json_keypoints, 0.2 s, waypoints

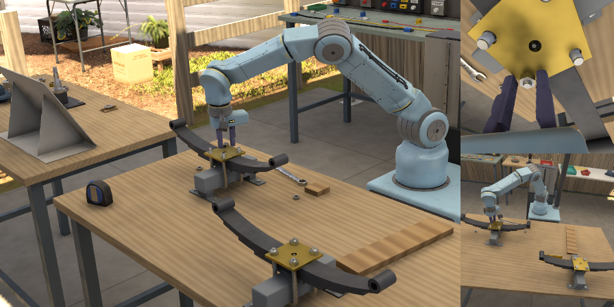R 533 -339 123, 0 -1 -100, 93 -36 1, 25. Camera 1645 1115 824, -57 -73 -37, -77 64 -7
{"arm": {"points": [532.1, -338.2, 243.4, 511.6, -330.9, 123.3, 553.5, -347.0, 123.5]}}

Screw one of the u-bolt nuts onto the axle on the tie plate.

{"arm": {"points": [532.3, -333.7, 244.1, 510.7, -336.4, 123.9, 555.4, -331.7, 124.2]}}
